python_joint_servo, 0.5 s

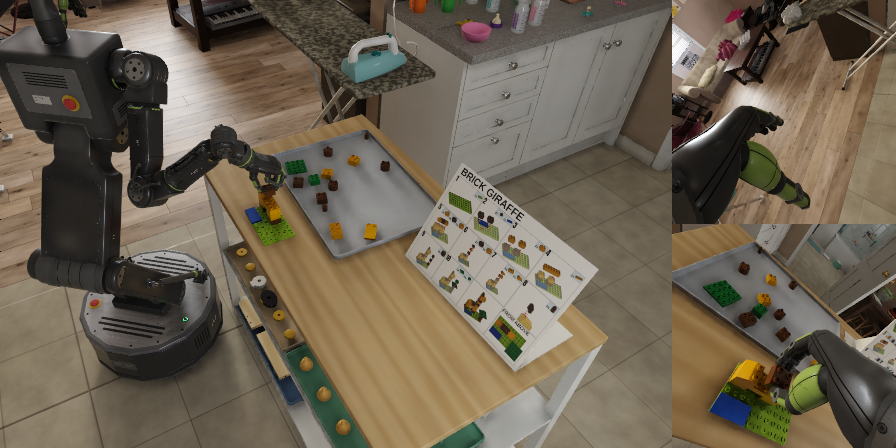R joints -33 2 106 125 58 -95 -22, -32 -555 115, 0 -1 -100, 63 -78 0, 26, tips 15 26 124, 23 67 125, 6 67 125, -10 43 56, -22 42 51. L joints 74 59 -42 122 69 -102 50, 443 259 335, 0 0 -100, -100 0 0, 96, tips 15 12 123, 21 -106 124, 4 -106 125, -13 -107 122, -28 -104 102. Torso joints 441. Base. Camera -1135 -978 1070, 71 14 -69, 20 -98 0
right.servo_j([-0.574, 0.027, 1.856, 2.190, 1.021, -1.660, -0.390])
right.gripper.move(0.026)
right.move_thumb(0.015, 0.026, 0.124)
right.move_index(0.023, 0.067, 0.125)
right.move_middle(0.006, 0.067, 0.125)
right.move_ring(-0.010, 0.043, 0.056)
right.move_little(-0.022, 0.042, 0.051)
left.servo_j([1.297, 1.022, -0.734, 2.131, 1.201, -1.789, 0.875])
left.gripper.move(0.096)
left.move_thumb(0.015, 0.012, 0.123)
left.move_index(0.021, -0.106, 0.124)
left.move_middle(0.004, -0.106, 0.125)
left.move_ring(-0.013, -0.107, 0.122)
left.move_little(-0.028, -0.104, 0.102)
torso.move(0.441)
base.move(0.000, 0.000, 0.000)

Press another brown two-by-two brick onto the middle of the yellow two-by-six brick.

right.servo_j([-0.544, -0.020, 1.823, 2.173, 0.996, -1.608, -0.440])
right.gripper.move(0.011)
right.move_thumb(0.017, 0.057, 0.113)
right.move_index(0.021, 0.051, 0.120)
right.move_middle(0.006, 0.053, 0.120)
